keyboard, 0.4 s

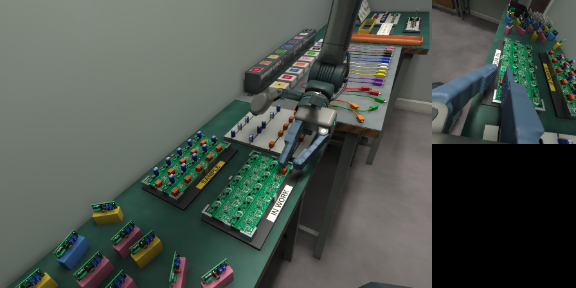R 127 375 425, -52 50 -69, -81 -2 59, 14. Base. Camera 424, -5 59 81, 100 9 0

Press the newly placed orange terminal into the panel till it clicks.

> d1 r13 w2
